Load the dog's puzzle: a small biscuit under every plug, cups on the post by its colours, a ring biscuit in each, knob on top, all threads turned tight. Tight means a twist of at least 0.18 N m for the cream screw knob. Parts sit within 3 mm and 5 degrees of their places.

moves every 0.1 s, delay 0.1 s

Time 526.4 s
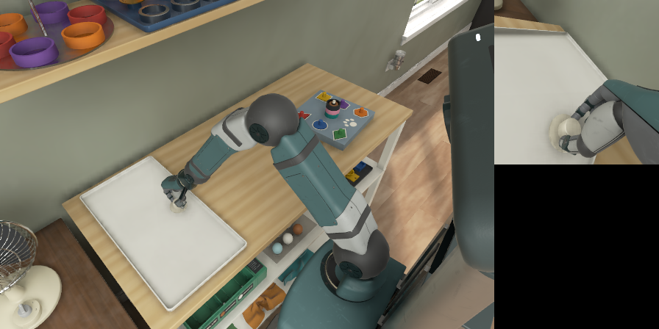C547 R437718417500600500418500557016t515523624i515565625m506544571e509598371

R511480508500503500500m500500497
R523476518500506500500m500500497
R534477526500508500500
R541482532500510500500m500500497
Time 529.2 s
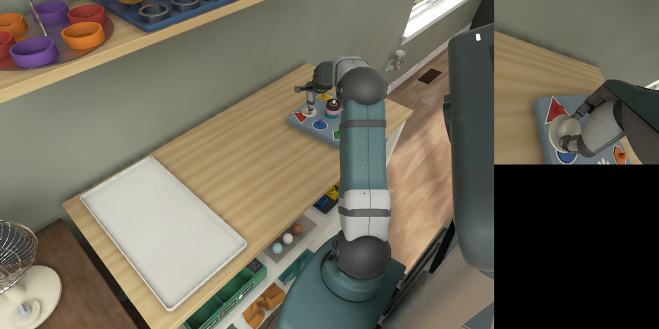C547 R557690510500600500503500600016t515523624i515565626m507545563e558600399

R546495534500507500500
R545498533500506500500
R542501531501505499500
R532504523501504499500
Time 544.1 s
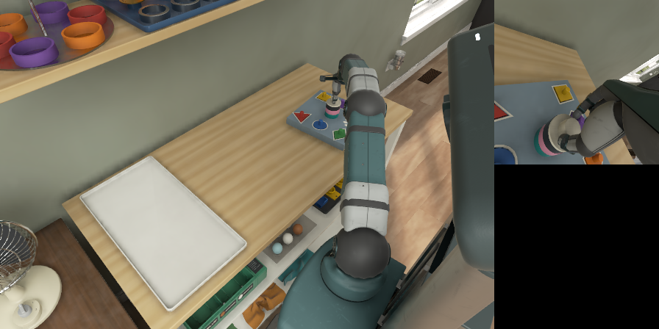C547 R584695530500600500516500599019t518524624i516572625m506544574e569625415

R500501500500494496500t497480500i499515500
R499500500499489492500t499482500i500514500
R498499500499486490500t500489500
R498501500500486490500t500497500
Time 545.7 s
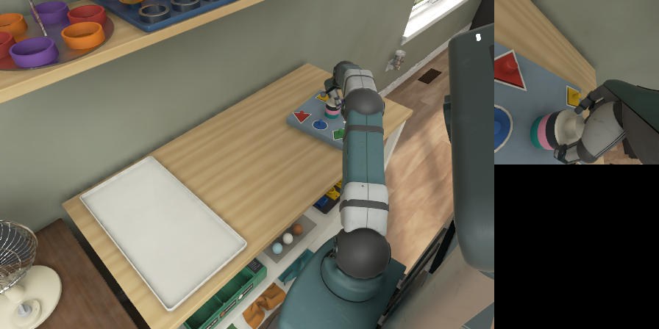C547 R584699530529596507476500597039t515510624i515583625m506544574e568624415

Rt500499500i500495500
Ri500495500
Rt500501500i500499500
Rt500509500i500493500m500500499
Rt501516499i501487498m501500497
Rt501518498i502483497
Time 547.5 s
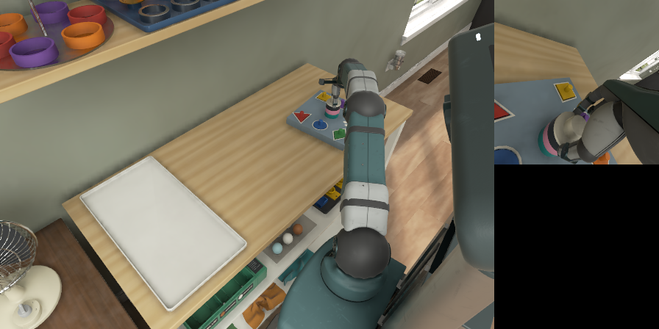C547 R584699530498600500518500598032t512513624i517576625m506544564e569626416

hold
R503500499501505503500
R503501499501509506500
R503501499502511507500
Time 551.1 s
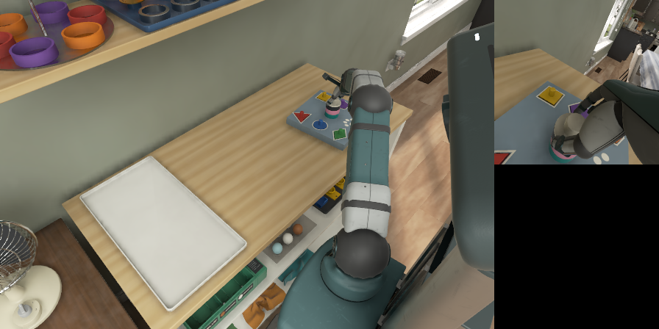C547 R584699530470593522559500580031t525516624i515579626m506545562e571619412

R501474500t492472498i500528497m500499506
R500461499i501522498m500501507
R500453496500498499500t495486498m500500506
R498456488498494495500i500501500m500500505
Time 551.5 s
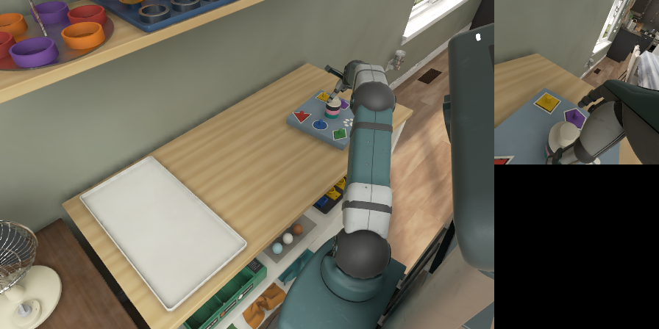C547 R585689529470593522560500580067t518492624i515605624m506544568e570615410

R497465480496490492500m500499504
R496478475495488490500
R496489473495486489500
R495495472495486489500t499500500m500500501
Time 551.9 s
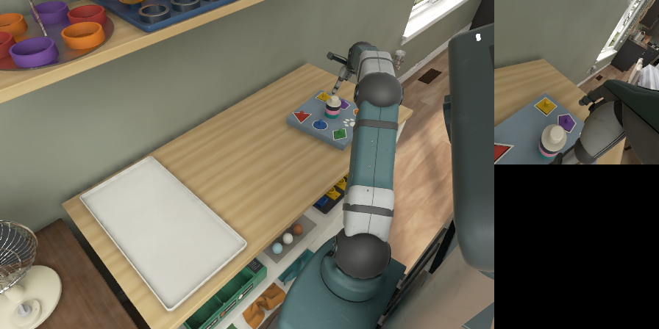C547 R584674522478596515549498587072t516488623i515606624m506544573e569605402

R495496472495486489500
R496496473495486490500
R496496475495487491500
R497497480496489493500
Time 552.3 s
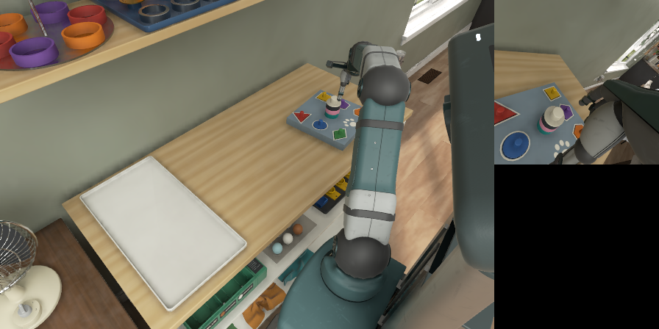C547 R583672509492600505529498596072t515488623i515606624m506544574e567597394

R498498486497492495500
R499499493498496497500
hold
hold
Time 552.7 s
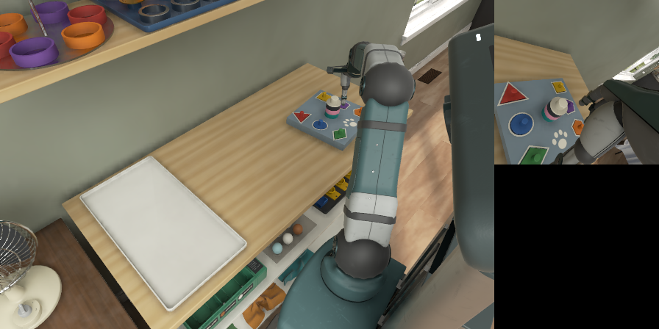C547 R582671503500600500517500598072t515488623i515606624m506544574e566593390

hold
hold
hold
hold
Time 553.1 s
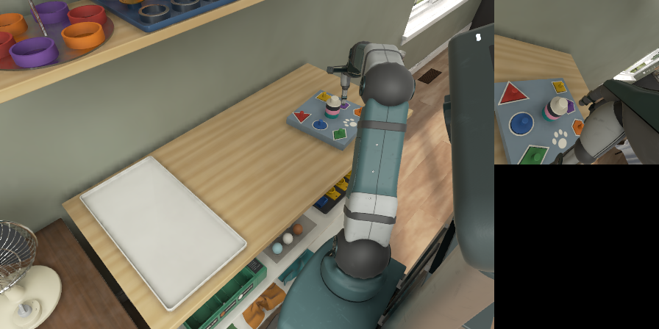C547 R582671503500600500517500599072t515488623i515606624m506544574e566593390

hold
hold
hold
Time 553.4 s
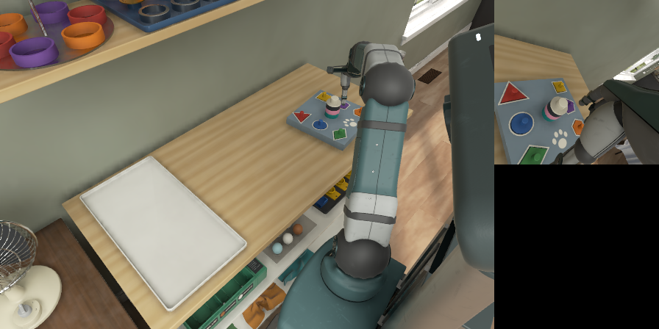C547 R582671503500600500517500598072t515488623i515606624m506544574e566593390

hold
hold
hold
hold
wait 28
done
